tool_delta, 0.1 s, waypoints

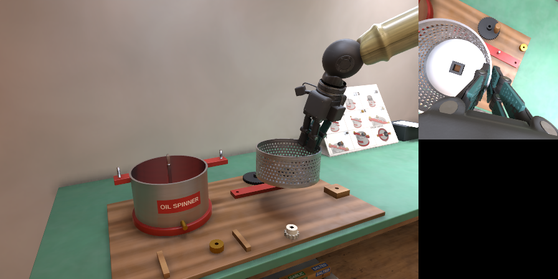R 264 224 712, -17 94 31, 87 -1 49, 6. Camera 410, -1 28 96, 100 5 0

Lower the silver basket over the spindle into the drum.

R555437443501501498494
